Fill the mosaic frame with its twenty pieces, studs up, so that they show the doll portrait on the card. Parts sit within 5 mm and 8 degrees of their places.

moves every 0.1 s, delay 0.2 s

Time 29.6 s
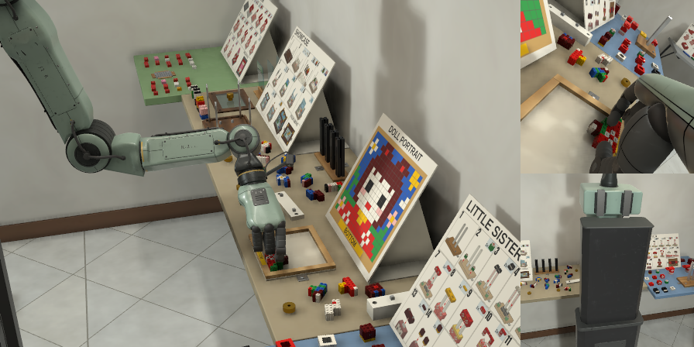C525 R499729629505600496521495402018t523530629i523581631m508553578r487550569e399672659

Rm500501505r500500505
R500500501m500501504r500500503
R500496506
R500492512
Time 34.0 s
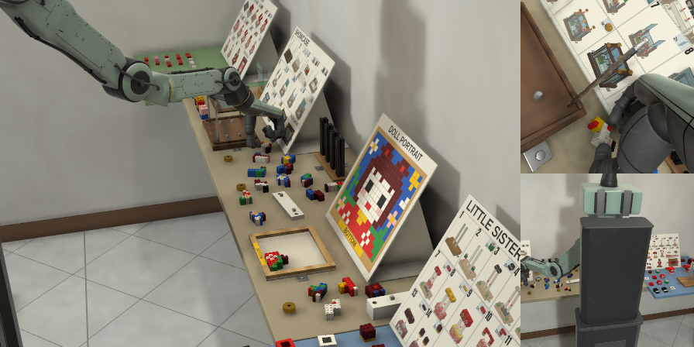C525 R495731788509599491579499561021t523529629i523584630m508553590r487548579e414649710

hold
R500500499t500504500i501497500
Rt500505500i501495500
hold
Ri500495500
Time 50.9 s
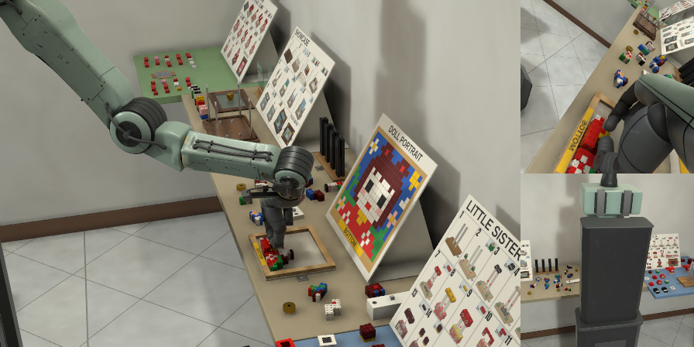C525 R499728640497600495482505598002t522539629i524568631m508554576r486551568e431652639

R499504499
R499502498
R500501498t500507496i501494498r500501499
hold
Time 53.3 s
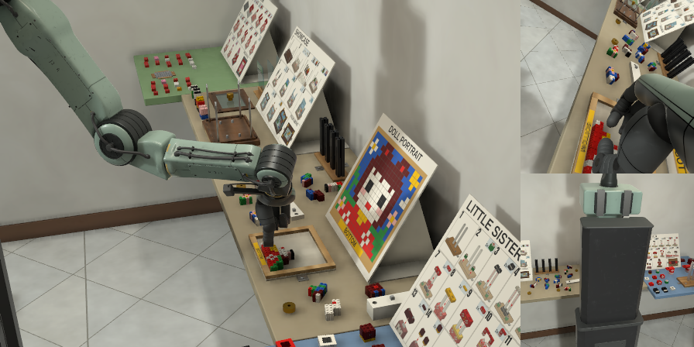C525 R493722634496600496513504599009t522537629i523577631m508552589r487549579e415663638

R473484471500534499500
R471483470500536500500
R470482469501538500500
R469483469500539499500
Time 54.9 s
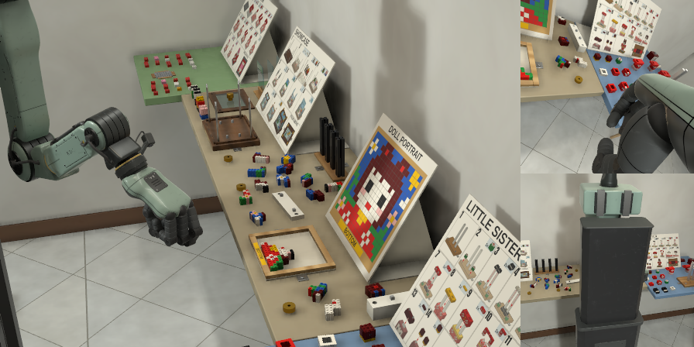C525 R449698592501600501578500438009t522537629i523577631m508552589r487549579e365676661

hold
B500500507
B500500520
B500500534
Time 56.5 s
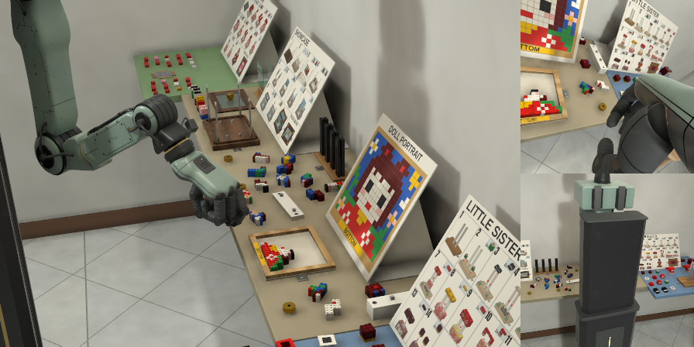C525 R477698611501600500585500447009t522537629i523577631m508552589r487549579e388676670

B545500501
B536500500
B525500500
R497499499500500500500 B513500500
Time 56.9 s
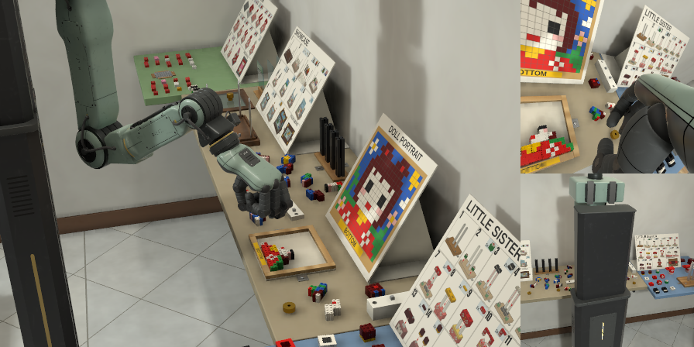C525 R498698617500600500585500447009t522537629i523577631m508552589r487549579e407676675

hold
hold
hold
hold
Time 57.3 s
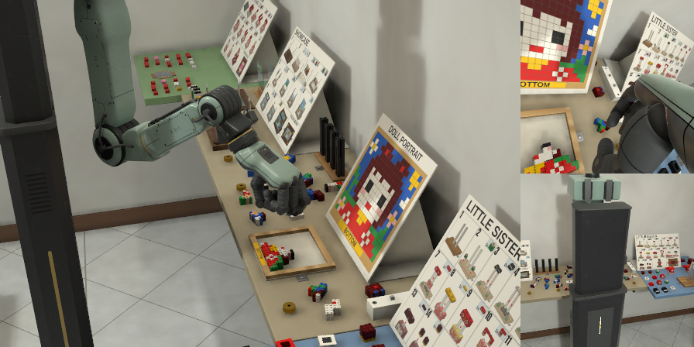C525 R502698619500600500585500447009t522537629i523577631m508552589r487549579e411676676

R502500500t500499500
R503498497t500495500i499504500
R504498492500501500500t500492502i499507500
R509504485500506500500t500494501
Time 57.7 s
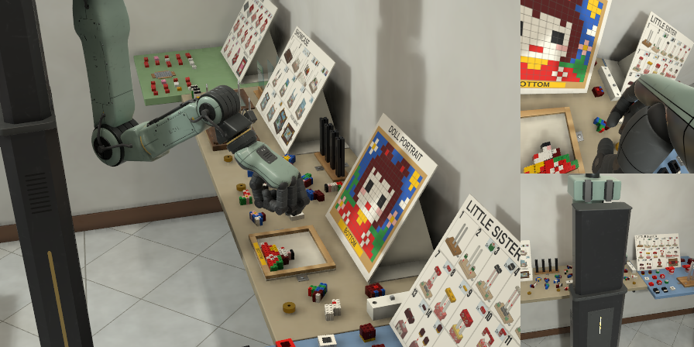C525 R503698618500600500585500447009t522536629i523577631m508552589r487549579e411676676

R515511479500513500500t501497499
R518516474500518500500
R520517469499522499500t500500499
R522516463498527499500
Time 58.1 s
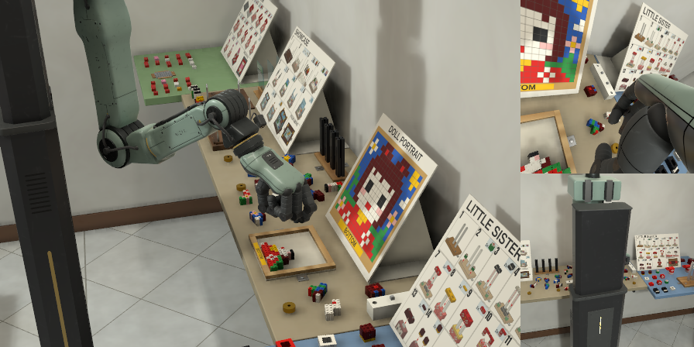C525 R507701611500600501577501436020t522529629i523584631m508552589r487549579e417676671

R523515459498530500500
R522514459499530500500
R520514462498529499500
R516516467498526499500
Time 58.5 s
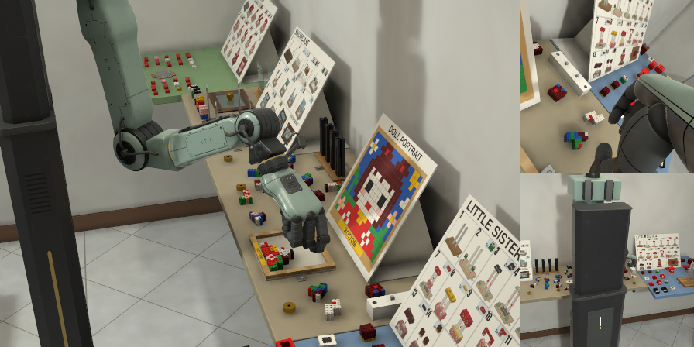C525 R516708594500600500544500410020t522529629i523584631m508552589r487549579e432674663

R512519474498521500500
R507522482498516500500
R504524489499511500500
R502523495499506500500
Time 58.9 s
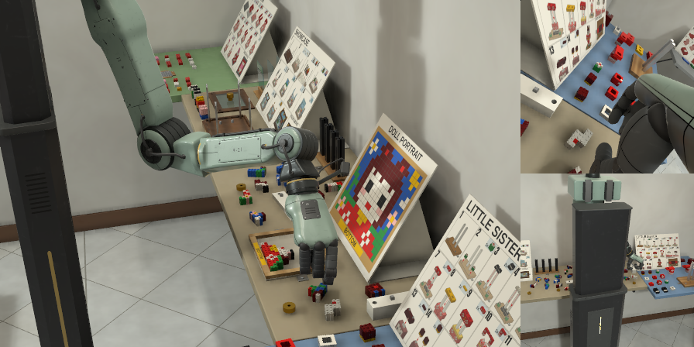C525 R523716580500600499510499400020t522529629i523584631m508552589r487549579e444670656

R501518498499503500500
R499510500
hold
hold
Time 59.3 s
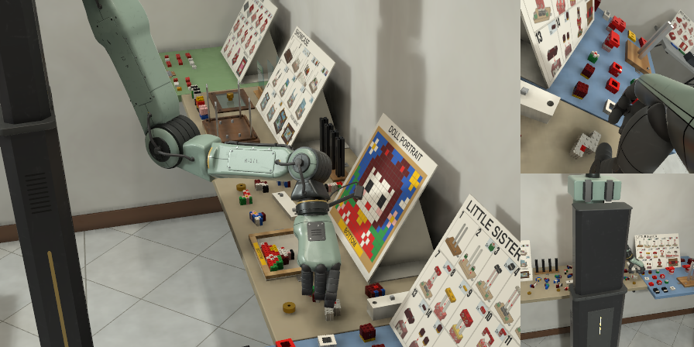C525 R523725578499600498501498400020t522529629i523584631m508552589r487549579e446669655

hold
R500507500
R500512500
R500513500
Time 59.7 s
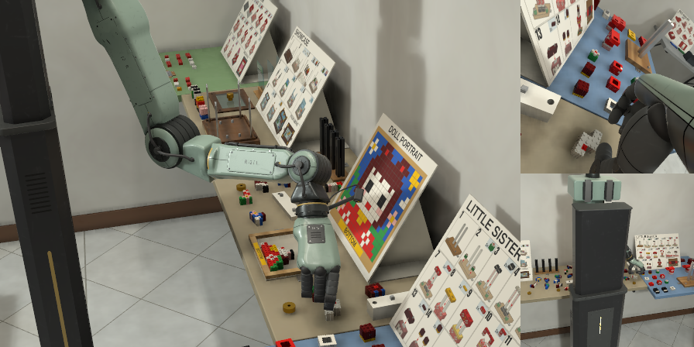C525 R523726578500600498501498400020t522529629i523584631m508552589r487549579e445669655

R500511500
R500508501
R500504500
R500502500
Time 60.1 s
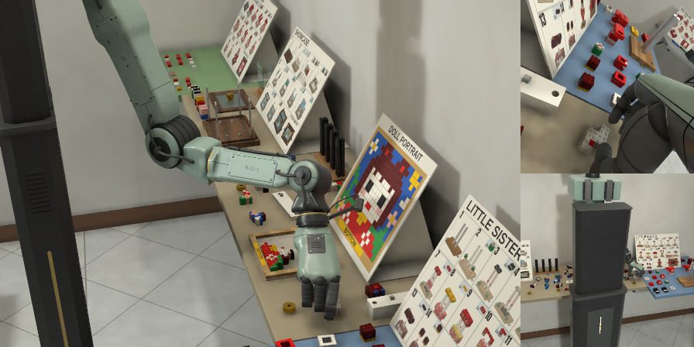C525 R523731578500600498501498400020t522529629i523584631m508552589r487549579e446669655

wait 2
Rt500502500i500498500
Rt500505500i501495500
Ri501495500
Ri501495500
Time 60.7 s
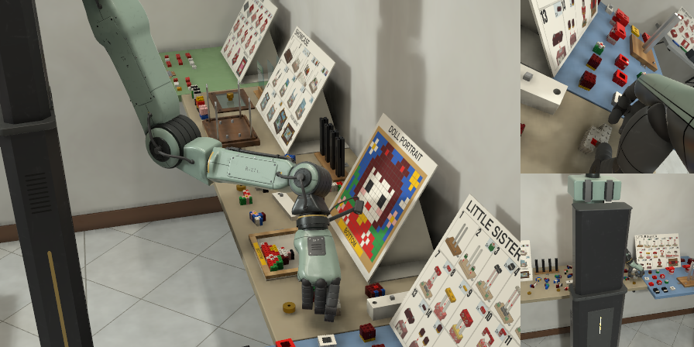C525 R523732578500600498501498400018t522530629i523583631m508552589r487549579e446669655

Ri500495500
Rt500498499i500498499
Rt500501499i500497498m500500498r500500498
Rt501504498i501496497m500500496r500500496
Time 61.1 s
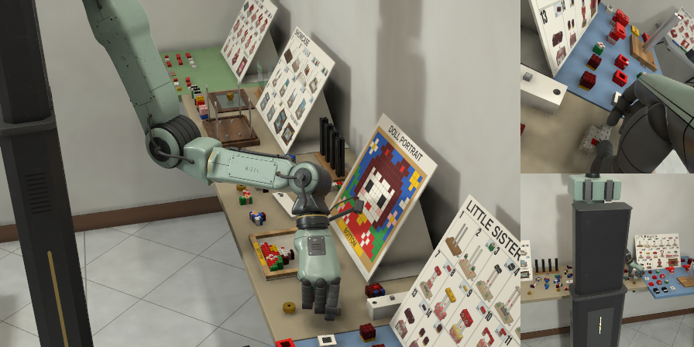C525 R523732578500600498501498400013t522533629i523578631m508552589r487549579e446669655

R500499500
R500493500t500506498i501493498m500500496r500500497
R500488501m500500496r500500497
R498486505500494500500m500500496r500500497
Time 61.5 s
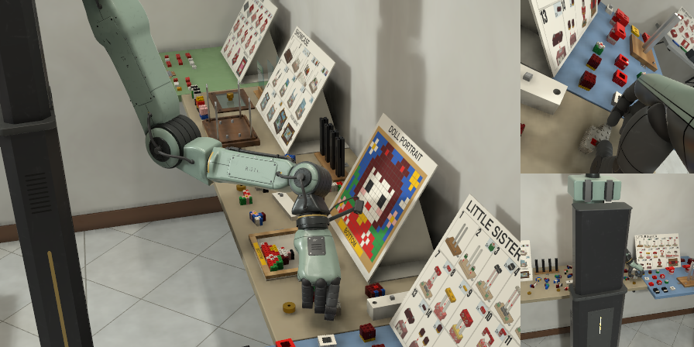C525 R523731578500600498501498400013t523533629i523578630m508552585r487549576e446669655

R497487511500487500500m500500496r500501497
R494490521500480499500m500500496r500501497
R491492530500475499500
R489494538501470500500m500501497r500501497
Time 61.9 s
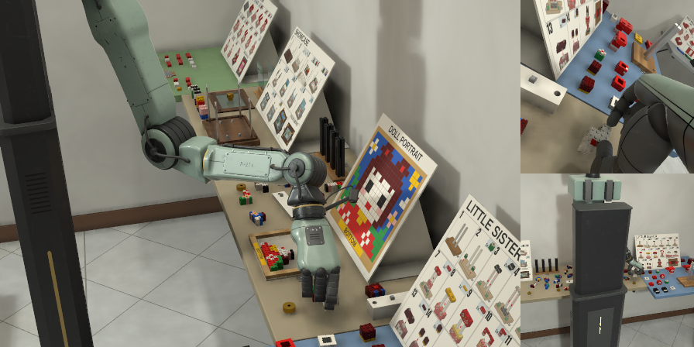C525 R523726582500600498515498401013t522533629i523578631m508552580r487549572e438672659

R489495543501467500500
R488497544501466499500
R488498544501466499500m500501499r500501499
R488498544501466499500
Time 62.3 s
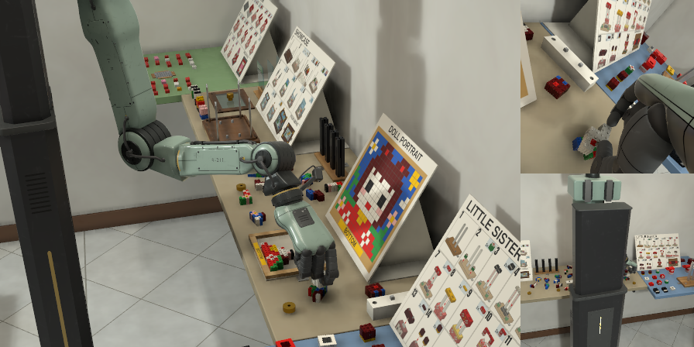C525 R518723599501600498558498418013t522533629i523578631m508553576r487550568e422676669

R489498543502466500500
R490498540502466500500
R490499538502467500500
R492500534502470500500
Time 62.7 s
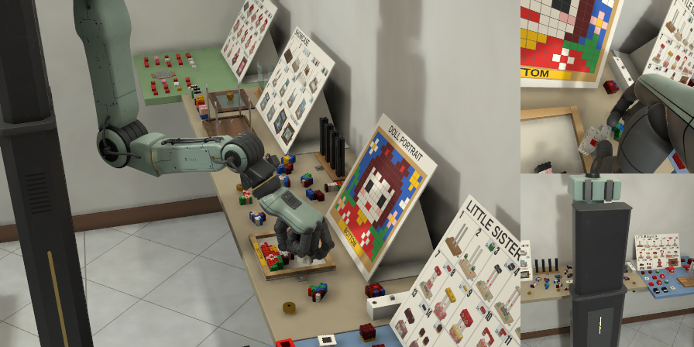C525 R513722618502600499591498458014t522533629i523578631m508554576r486551568e412676675

R493501529502472500500
R494501523502475500500
R496502517502479500500
R498505511502485500500
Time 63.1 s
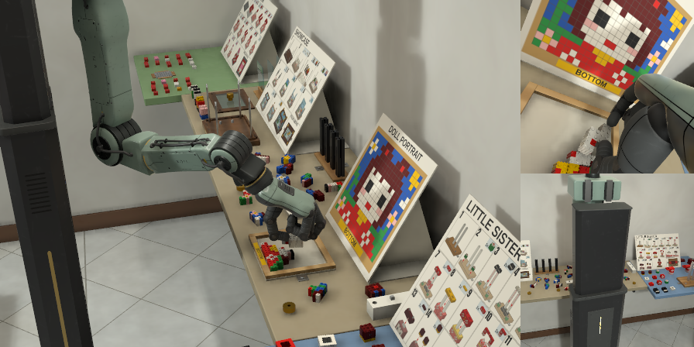C525 R510722632502600501600498502014t522533629i523578631m508554576r487551568e410676677

R499509505501492501500
R500507501501497501500
R500502500
hold
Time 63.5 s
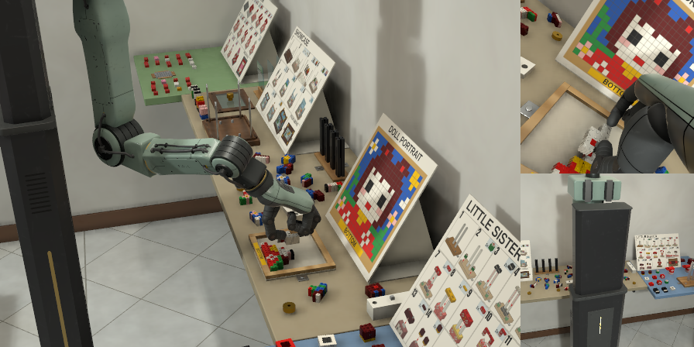C525 R509724637501600502598498521014t522533629i523578631m508554576r487551568e412676676

hold
R500501500501501500500
R500502500502502499500
R499503500
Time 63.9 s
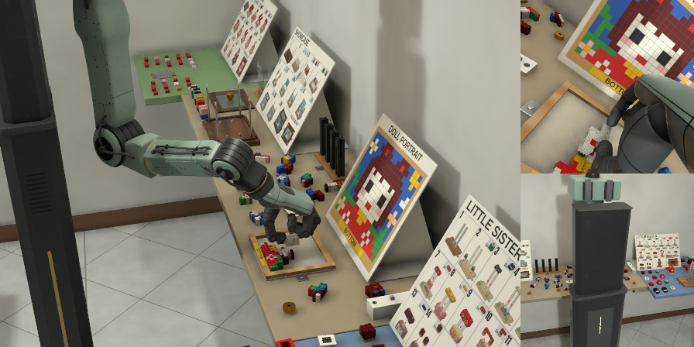C525 R509725637501600503598498520014t522533629i523578631m508554576r486551568e412676676

R499504500
R500505500
R500506500
R500507500
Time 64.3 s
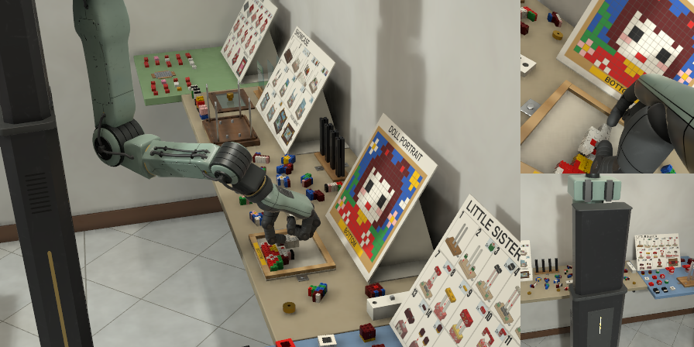C525 R509726637502600504598497519014t522533629i523578631m508554576r486551568e411676676

R500508500
R499505498
R497501497
hold
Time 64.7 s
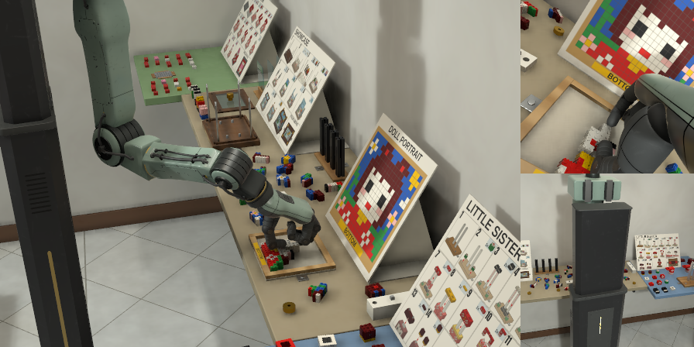C525 R509729636502600505598497519014t522533629i523578631m508554576r487551568e411676676

R499500499
hold
hold
Rt500504498i501495498
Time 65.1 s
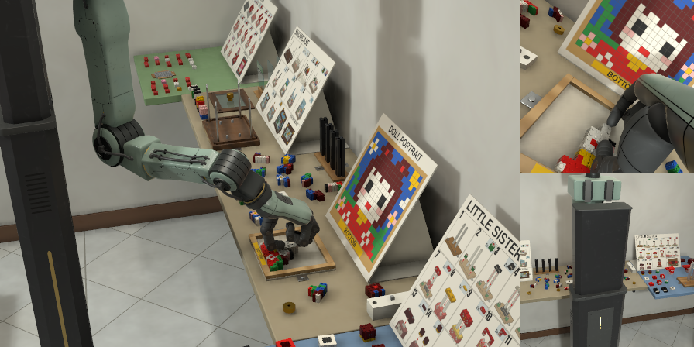C525 R508729636502600505598497519014t522533629i523578631m508554576r487551568e411676676

Rt500501499i500498499
Rt500499500i500501500
hold
Rt500498500i500501500
Rt500496500i500504500m500499505r500498504
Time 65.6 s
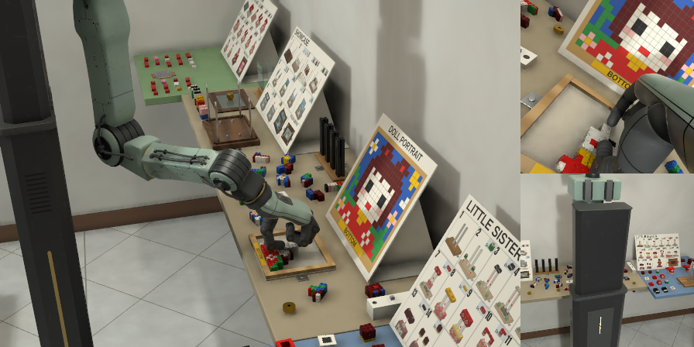C525 R508729636502600504598497519014t522533629i523578631m508554576r486551568e411676676

Rt500496500i499505499m500498508r500497507
Rt500498500m500498509r500497508
Rm500500507r500499507
Rm500501505
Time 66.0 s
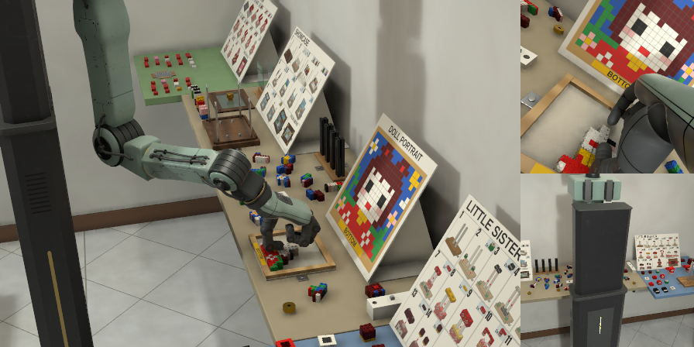C525 R508729636502600504598497519020t522529629i523583631m508552582r487549573e411676676

R500500501m500501504r500501503
R500496506
R499493512500499500500r500500501
R498495523500495500500
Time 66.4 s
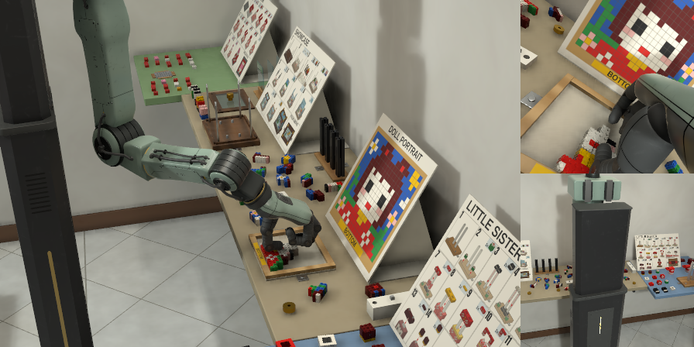C525 R508729637502600505598497519021t522529629i523584630m508553589r487549579e411676676

R498498534500491500500
R497500543500484500500
R494501550500477500500
R492500554500473500500
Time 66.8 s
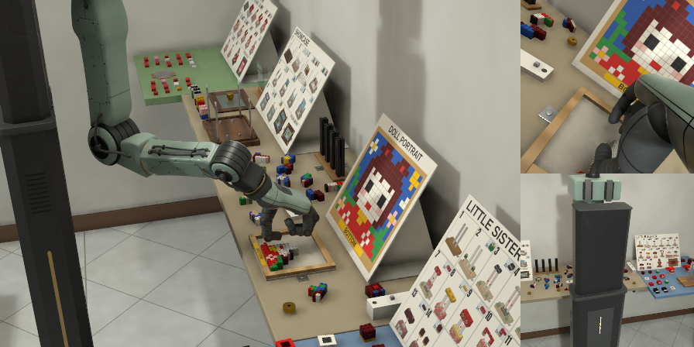C525 R508727648501600504596498529021t522529629i523584630m508553589r487548580e407676678

R491498556500471500500
R489498557501471499500
R488498557501470499500
R487497556501470500500
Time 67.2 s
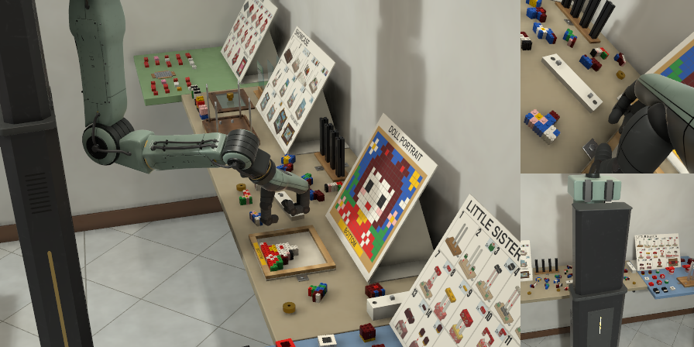C525 R504727672500600502576498565021t522529629i523584630m508553589r487548580e405676677

R486496556501470500500
R485496555501470500500
R484496552501471500500
R485496547502474499500
